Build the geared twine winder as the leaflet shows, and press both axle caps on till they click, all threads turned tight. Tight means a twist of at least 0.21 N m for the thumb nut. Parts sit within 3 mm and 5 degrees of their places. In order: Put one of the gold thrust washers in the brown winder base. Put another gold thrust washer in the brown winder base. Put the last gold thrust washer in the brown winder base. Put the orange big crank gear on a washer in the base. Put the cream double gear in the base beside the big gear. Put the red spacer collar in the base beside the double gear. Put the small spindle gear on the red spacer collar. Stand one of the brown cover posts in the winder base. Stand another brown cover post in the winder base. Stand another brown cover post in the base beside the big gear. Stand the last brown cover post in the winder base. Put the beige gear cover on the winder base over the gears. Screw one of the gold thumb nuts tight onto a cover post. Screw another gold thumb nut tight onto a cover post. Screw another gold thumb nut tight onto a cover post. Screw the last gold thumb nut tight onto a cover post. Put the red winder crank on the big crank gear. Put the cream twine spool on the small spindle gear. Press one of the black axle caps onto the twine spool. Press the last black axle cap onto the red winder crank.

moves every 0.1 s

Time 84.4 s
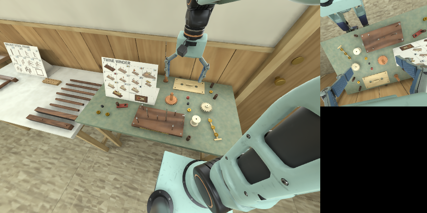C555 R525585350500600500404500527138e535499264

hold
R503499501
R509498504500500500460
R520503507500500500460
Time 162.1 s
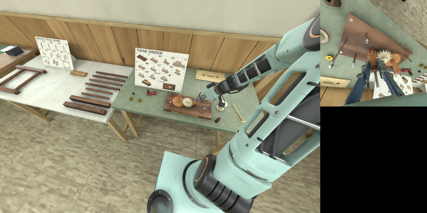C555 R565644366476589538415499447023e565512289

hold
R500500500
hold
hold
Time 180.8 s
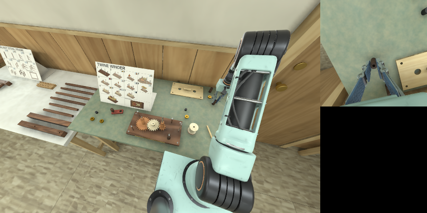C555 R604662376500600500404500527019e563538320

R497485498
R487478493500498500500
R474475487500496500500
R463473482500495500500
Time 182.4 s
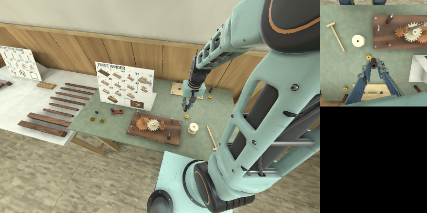C555 R535632341500600501400500495019e534502277

R454495477499494501500
R461500480499495501500
R467504483499497501500
R479507490
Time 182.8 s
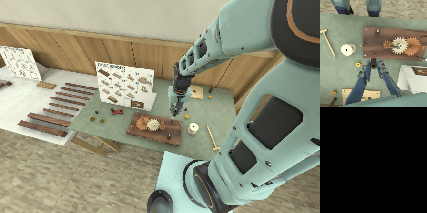C555 R519633332500600500401500489019e532501271

R489507496500499501500
R496506498
R499504499500500500500
R500502500
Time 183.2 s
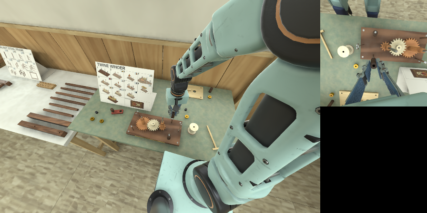C555 R517635331500600500401500489019e531501272

hold
hold
R501503500501500500500
R502506500
R502507499501500500500
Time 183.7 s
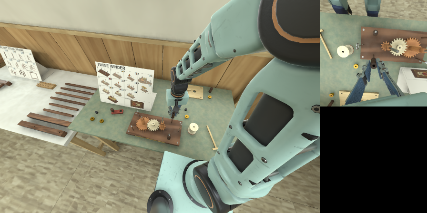C555 R518636331500600501401500489019e531501273

R501508500
R500510500501500500500
R500514500
R500523499e490507518
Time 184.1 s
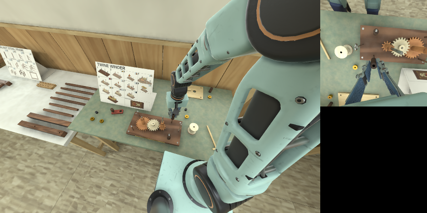C555 R518641331500600502401500489020e530502276

R500531500e488511526
R500531500e490512527
R500527500e493511524
R500518500e496508516
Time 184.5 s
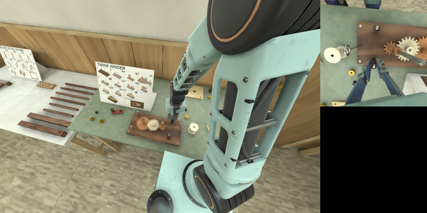C555 R518654331500600501401500489019e525507287

R501511500e498505509
Re500503504
R500501499
hold
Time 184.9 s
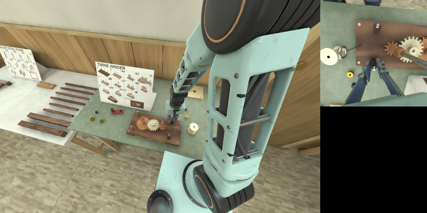C555 R518656331500600502401500489019e525509290

hold
R500501499500500500512
hold
R500501500
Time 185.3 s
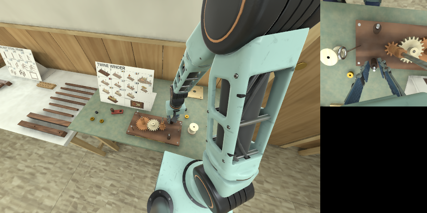C555 R518657331500600502401500489032e525509290

hold
R500496500
R500488500
R500479500
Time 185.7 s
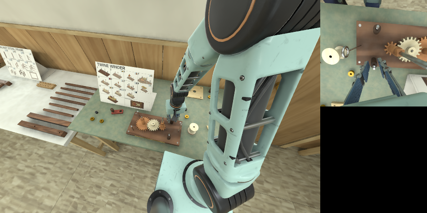C555 R518653331500600502401500489032e525508288

R500471500
R504469504
R511474510500501500500
R521481518500503500512
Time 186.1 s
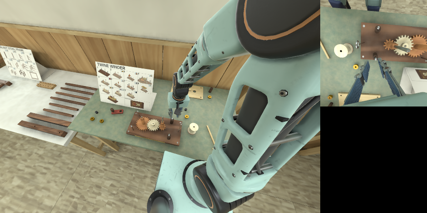C555 R521641334500600503401500490032e529503278

R532486528501505500500
R538491533501505500500
R540495536501505500500
R540497536502505500500
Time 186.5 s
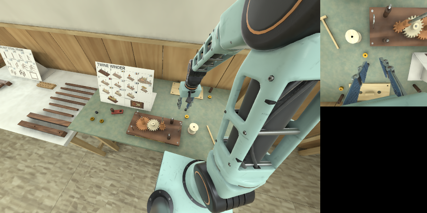C555 R537637349499600504400499498044e533505283

R541499536502505500500
R540500535502506499500
R540501535503506499500
R539502535503505499500
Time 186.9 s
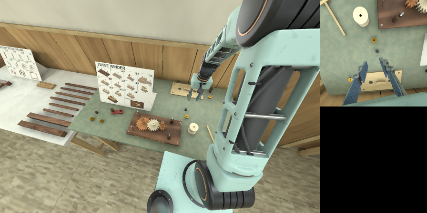C555 R555638364500600507400499506044e538510294

R540502535502505499500e510516526
R540503535502505499500e511518526
R540505535503505500500e515520525
R540506535503506500500e517521525
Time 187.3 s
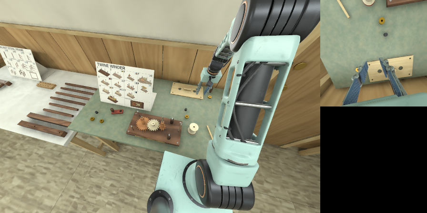C555 R573639380500600509401499514044e544518305

R541506536503506499500
R540507535503505499500
R539509534503505499500
R539511535503505499500
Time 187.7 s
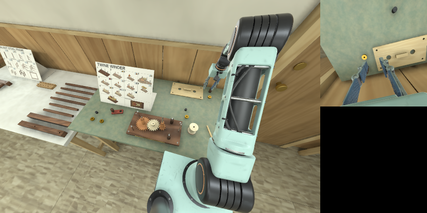C555 R590643395502599512402499522044e553530317

R538513534502505499500
R534514530502505499500
R528516525
R519516518502502499500
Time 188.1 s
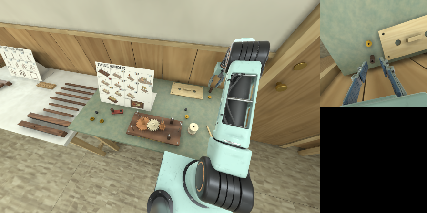C555 R604650407503599513404500527044e562546326

R510513510
R504508504
hold
hold
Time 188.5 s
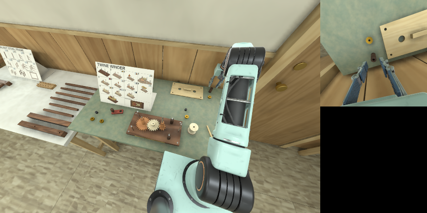C555 R606652409504599514404500528044e564551327

hold
R499505500
R499512500
R499518500
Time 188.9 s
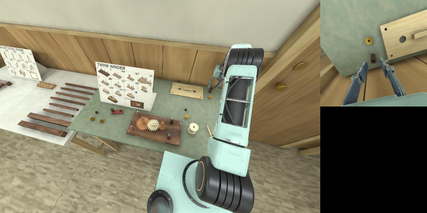C555 R606656409504599514404500528044e564552328

R500519500
R500515500
R500510500
R500505500
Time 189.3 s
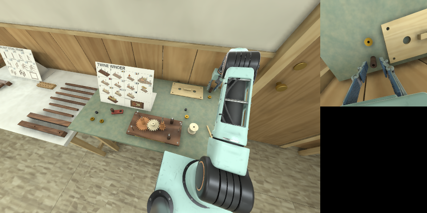C555 R606662409504599514404500528044e565555329

hold
hold
R500500500500499501460
R500500500500499501460
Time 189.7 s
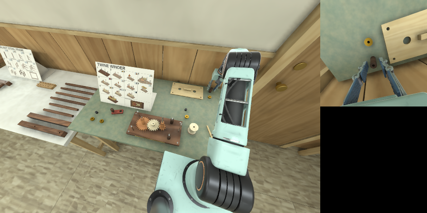C555 R606662409503599514404499527036e565556329

R500500500500500500460
hold
hold
hold
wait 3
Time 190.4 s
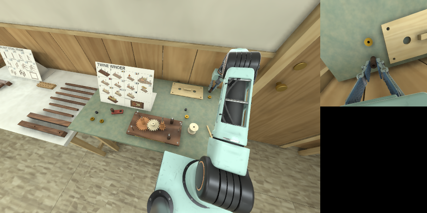C555 R606662409503599514404500527021e565556329

Re506499497
Re512498495
Re514498494
R500498500e513497494
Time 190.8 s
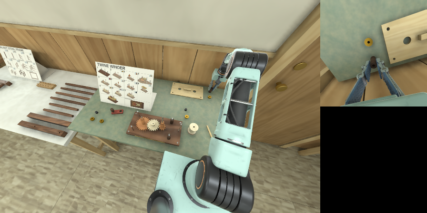C555 R606662409504599514404500527021e569555327

R500492500e509495494
R497484498e502488493
R486475491
R473470485
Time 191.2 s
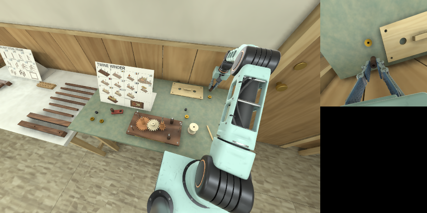C555 R603655407503599514404499527021e570548324

R464472479
R459476475
R457479474
R456481474
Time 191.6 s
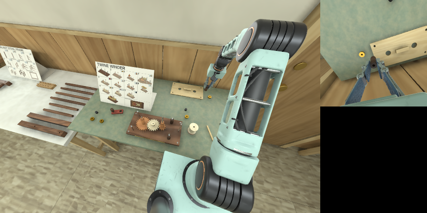C555 R586644397504599515404500527021e559530315

R456483474499499501500
R456485474
R455485473
R455486474
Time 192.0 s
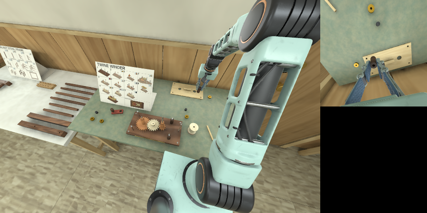C555 R566637385503599515404499526021e549517304

R456488474
R455489474499499500500
R454489473
R454489473
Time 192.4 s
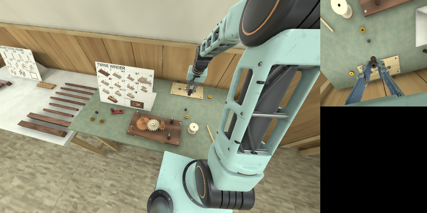C555 R546632373504599515403500525021e540509293

R455490473
R455490473
R454491473
R454492474499499501500
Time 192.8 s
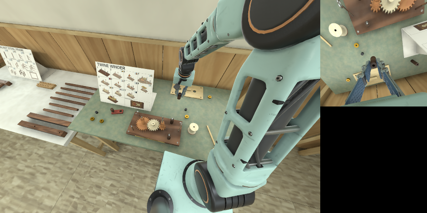C555 R527627361504599515403500526021e533504282

R454493473
R454494472
R454494473
R453495473499499500500
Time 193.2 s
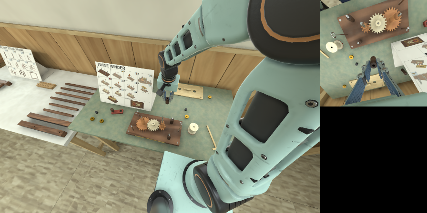C555 R506624349503599515403500525021e529502274

R453496472
R453497472
R453498473
R453500473
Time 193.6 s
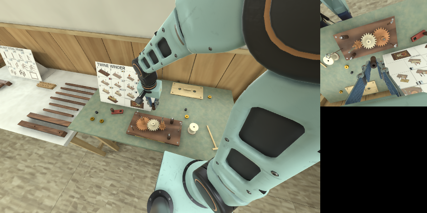C555 R486623337504599514403500524021e525501271

R453502472
R454504473500499501500
R454508473
R457513475
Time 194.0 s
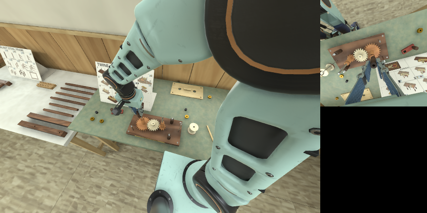C555 R465625325503599514403500523021e518503271

R465518479
R476520486e478508505
R486518492
R494512497
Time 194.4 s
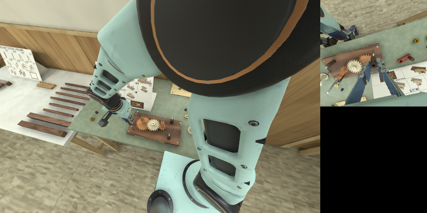C555 R454633318503599514403500523021e509506274

R500507499
R501503500
R500502500
hold
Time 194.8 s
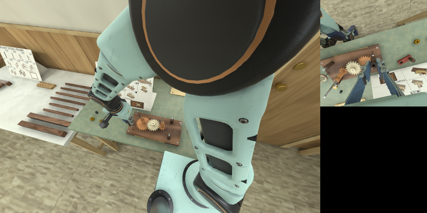C555 R454635318503599514403499523021e508507275

hold
hold
R500503500
R500505500
R500507500
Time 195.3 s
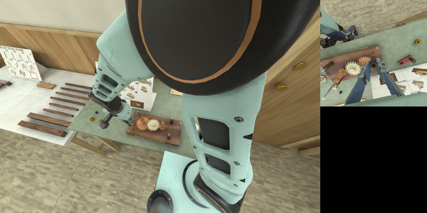C555 R454636318503599514403499523021e507507275

R501508499
R501511499
R500515500
R499524500
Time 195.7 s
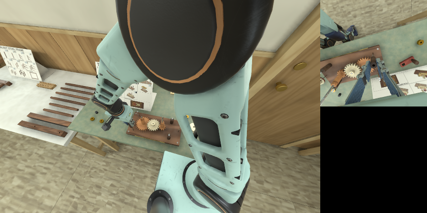C555 R454641318503599514403500523021e505509277

R499531500
R500531500
R500525500
R500517500
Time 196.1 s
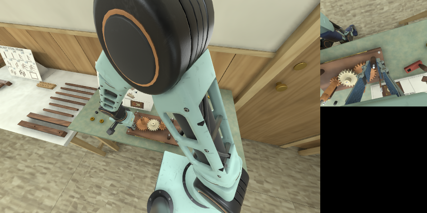C555 R454654318503599514403500523021e497515281

R500510500
R500505500
hold
hold
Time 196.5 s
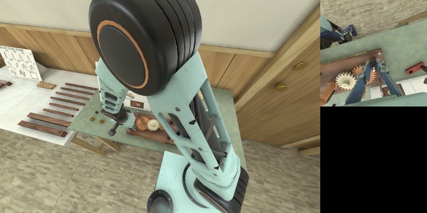C555 R454657318503599514403499523020e495516282

R501501500500500499511
hold
hold
hold
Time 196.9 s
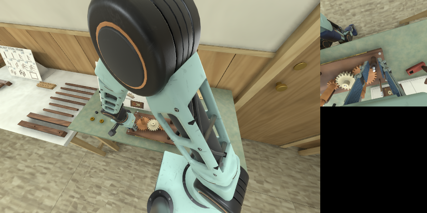C555 R454657318503599514403500523032e495516282

R500496500
R499489500
R500481500
R500474500
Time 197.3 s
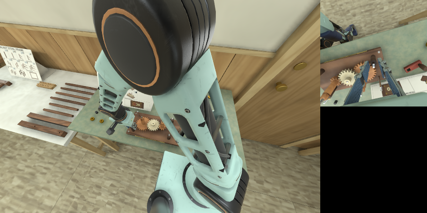C555 R454651318503599514403500523032e498514281

R502468506500498500500
R504465514500494500500
R506463522500490500512
R507461529501488500500
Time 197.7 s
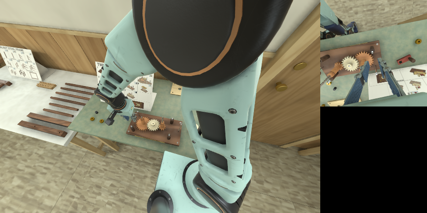C555 R456635325501599515401499512034e508508278

R509460533501487499500
R509462534501487499500
R509463535501486500500
R510464536501486500500
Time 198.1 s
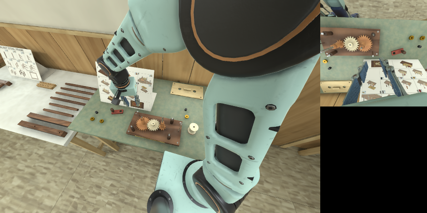C555 R460618340498599516400500491044e517505277

R510465537501487500500
R510467538501487500500
R511468540502486500500
R510469540502486500500
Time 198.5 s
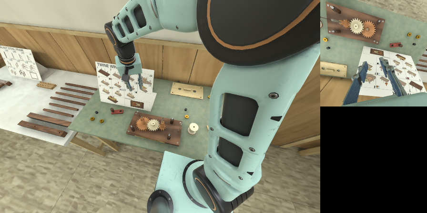C555 R464603357494598518404499471044e521505280

R510470541502486500500
R511472543501487500500
R512475544501487500500
R513478545502486501500
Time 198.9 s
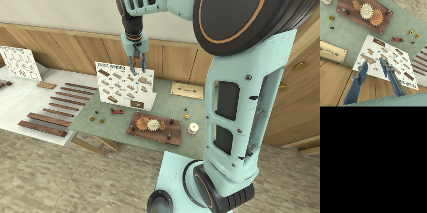C555 R469591376490598517412500452044e523509289

R513482547502486501500
R513488548502487501500
R512496550502487501500
R513506550501486501500
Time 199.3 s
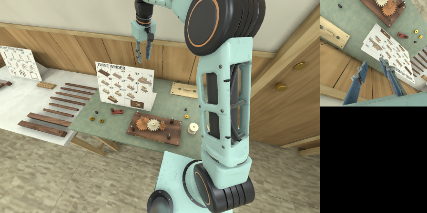C555 R475586397485598516424499435044e524518304

R512518545501486501500
R510531540502487501500
R507540531502487501500
R506546524502486501500
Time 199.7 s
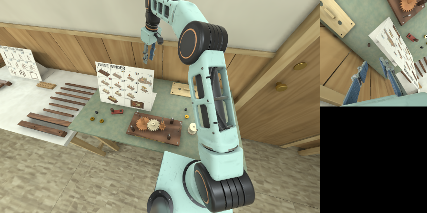C555 R479600413481597514440499420044e524534320

R504549517502486501500
R502551511501487501500
R501552506501489501500
R500552504501494501500
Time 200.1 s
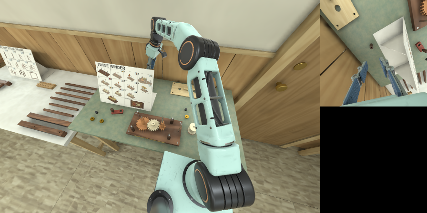C555 R480623418477597511455499411044e527545327

R501551502501498500500
R501551501501499500500
R500547500
R500540500
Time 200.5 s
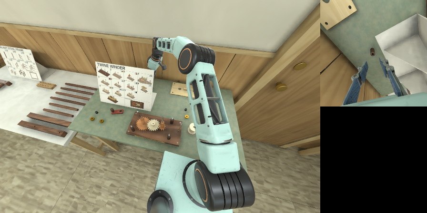C555 R480644418477597511456500410044e528552331

R500530499
R500518500
R500509500
R500504500
